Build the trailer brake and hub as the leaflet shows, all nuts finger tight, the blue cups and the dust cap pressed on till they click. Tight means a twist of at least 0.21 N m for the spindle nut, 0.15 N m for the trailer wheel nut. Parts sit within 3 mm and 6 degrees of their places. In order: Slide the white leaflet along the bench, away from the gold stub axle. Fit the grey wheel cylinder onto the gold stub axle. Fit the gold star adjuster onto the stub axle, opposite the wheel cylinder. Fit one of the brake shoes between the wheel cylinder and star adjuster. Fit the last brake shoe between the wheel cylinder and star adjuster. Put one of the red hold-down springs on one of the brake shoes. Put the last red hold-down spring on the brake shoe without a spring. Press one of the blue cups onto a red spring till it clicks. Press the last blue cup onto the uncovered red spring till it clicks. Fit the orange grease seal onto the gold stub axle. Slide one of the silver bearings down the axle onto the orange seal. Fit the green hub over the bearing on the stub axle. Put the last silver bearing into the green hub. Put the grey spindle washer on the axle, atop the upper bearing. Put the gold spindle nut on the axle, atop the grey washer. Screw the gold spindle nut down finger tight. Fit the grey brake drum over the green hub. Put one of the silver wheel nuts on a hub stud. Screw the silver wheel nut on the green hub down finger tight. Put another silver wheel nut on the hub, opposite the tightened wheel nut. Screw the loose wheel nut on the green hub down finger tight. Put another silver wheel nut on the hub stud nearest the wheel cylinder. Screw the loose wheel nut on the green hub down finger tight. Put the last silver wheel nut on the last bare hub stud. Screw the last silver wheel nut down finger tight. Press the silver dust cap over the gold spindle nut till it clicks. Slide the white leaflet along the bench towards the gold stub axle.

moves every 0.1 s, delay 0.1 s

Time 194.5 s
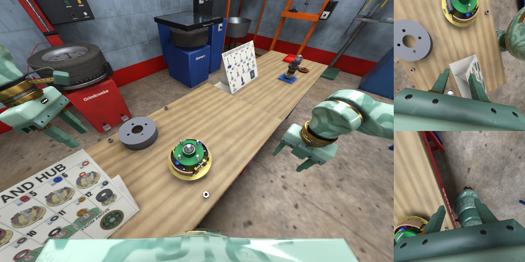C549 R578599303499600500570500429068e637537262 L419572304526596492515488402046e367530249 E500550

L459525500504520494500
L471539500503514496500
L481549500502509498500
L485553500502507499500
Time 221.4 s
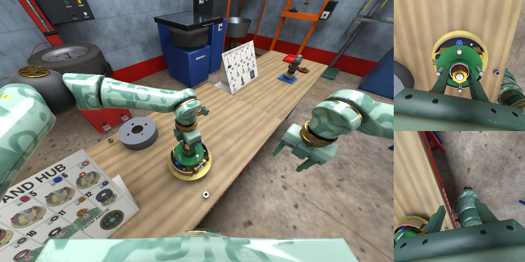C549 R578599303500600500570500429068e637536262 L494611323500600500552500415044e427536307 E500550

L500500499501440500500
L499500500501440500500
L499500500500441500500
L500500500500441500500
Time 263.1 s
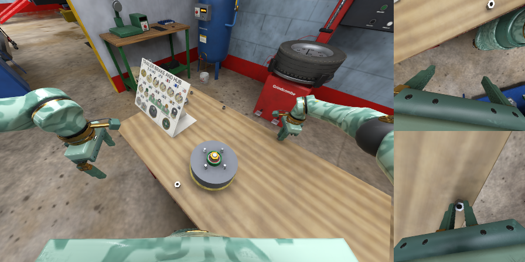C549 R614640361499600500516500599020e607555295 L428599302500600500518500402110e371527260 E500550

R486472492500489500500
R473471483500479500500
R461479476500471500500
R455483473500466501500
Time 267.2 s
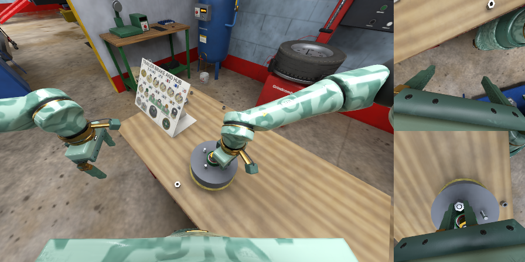C549 R529614306501600500424501435020e593527304 L428599302500600500518500402110e371527260 E500550

hold
R500500500500500500510
R500500500500500500506
hold
hold
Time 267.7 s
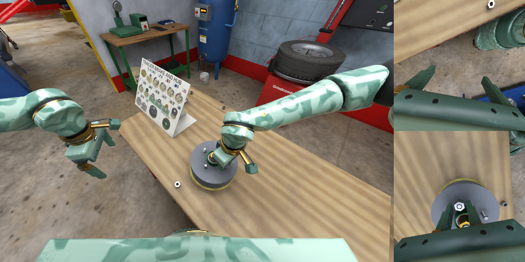C549 R529614306501600500424501435029e593527304 L428599302500600500518500402110e371527260 E500550

R500499499
R500495499500500501500
R500491499500497501488
R500493499500481501500
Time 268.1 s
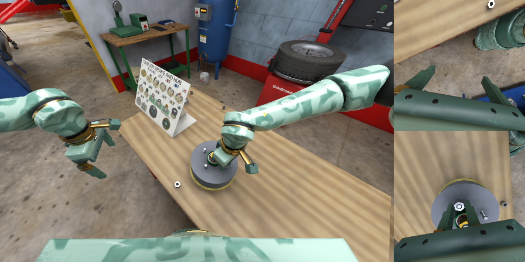C549 R529613305500600500424501435026e594527304 L428599302500600500518500402110e372527260 E500550

R500497499500466500500
R500506499500473499500
R500510500500493500500
R500508499500520500500
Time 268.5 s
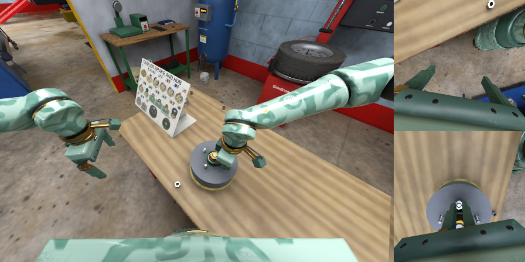C549 R529612306500600500448500415014e593524304 L428599302500600500518500402110e371527260 E500550

R500508499499540500500
R500508499499550500500
R501508499499553500500
R501508499499553500500
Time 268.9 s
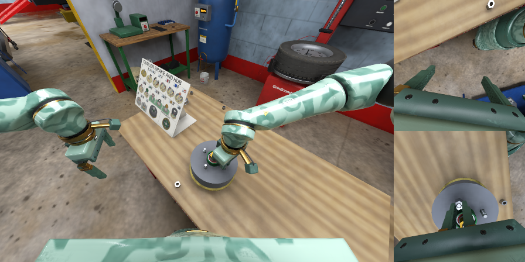C549 R528613306500600501417501445014e594527304 L428599302500600500518500402110e371527260 E500550

R501508499499553500500
R501508499500553501500
R501508499500553501500
R501508499499553500500
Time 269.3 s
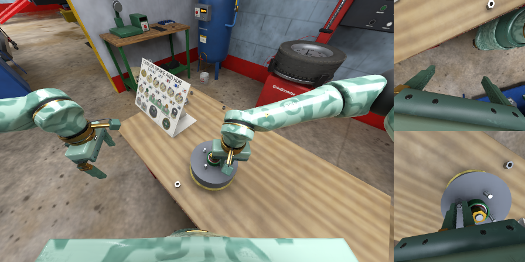C549 R529613306500600501401500517014e596533304 L428599302500600500518500402110e372527260 E500550

R501508498499553500500
R501508498499553500500
R501508498499549501500
R501508498500532501500
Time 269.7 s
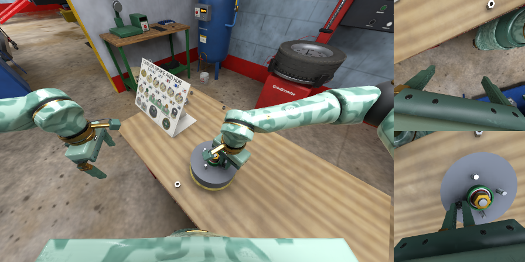C549 R529613306501600500440500580014e598539303 L428599302500600500518500402110e371527260 E500550

hold
hold
R500508498499501500500
R500508498499504500500
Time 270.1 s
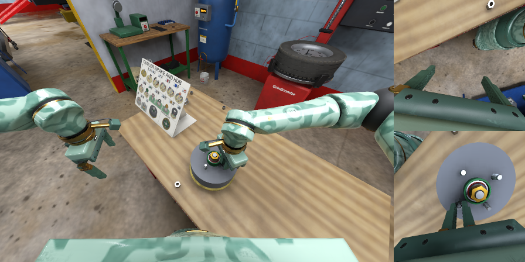C549 R529613306500600501464499593014e599541302 L428599302500600500518500402110e371527260 E500550

R500508498499522500500
R499508498499541500500
R499508498500550500500
R499508498500552500500
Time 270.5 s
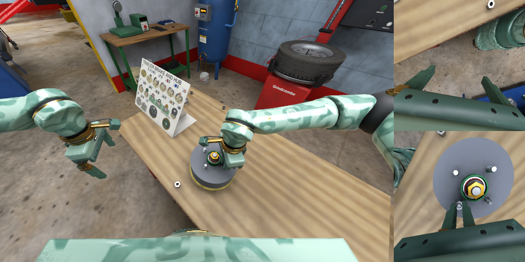C549 R529613306500600500484500599014e599544302 L428599302500600500518500402110e371527260 E500550

R499508498500553500500
R499508499499553500500
R499508499499553501500
R499508499500553500500
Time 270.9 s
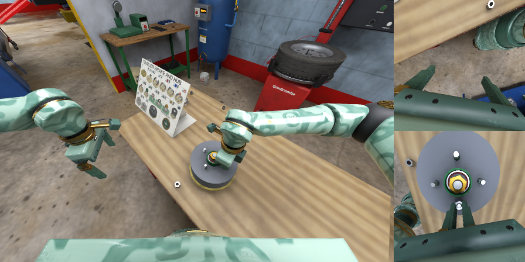C549 R528613306501600500556499583014e600550301 L428599302500600500518500402110e371527260 E500550

R499508499500552500500
R499508499500552500500e499526492
R499508499500553500500e499526492
R499508499500550500500e499519494
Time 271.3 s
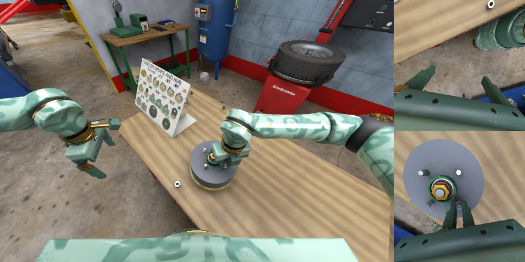C549 R528613306500600500597500523013e601558298 L428599302500600500518500402110e371527260 E500550

R499508499499532500500e499510497
hold
hold
hold
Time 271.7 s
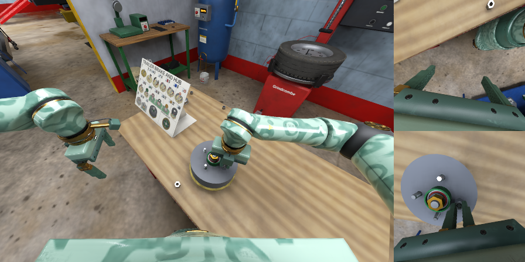C549 R528613306500600500594500467013e600561297 L428599302500600500518500402110e371527260 E500550

R499508499500522500500e499505498
R499508499500543500500e500505498
R500508499499552500500e500505498
R500508499499553500500e500506498
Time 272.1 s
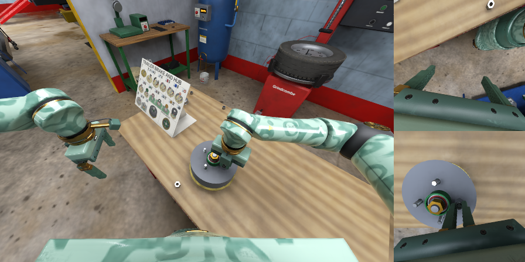C549 R528613306500600501581500441013e600562297 L428599302500600500518500402110e371527260 E500550

R500508499499554500500e500505498
R500508499500554500500e499509497
R500508499500554500500
R500508499499554500500
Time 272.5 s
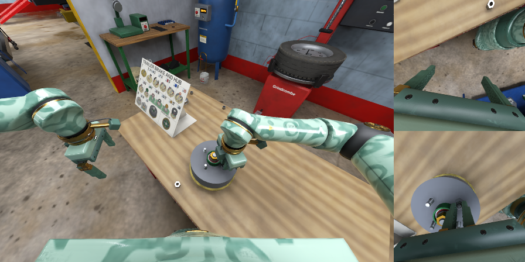C549 R528613306500600500527500404013e601562297 L428599302500600500518500402110e371527260 E500550

R500508498499553500500
R500508498499550500500
R500508498499532500500
R500508498499513500500
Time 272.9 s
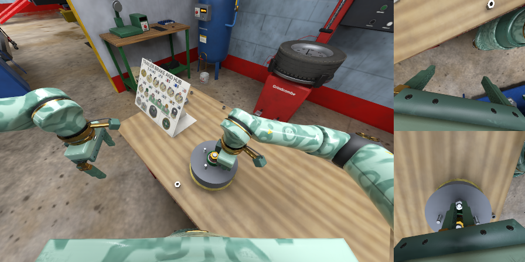C549 R528613306500600500446500416014e599569294 L428599302500600500518500402110e371527260 E500550

hold
hold
R500502498
R500497498499497500500
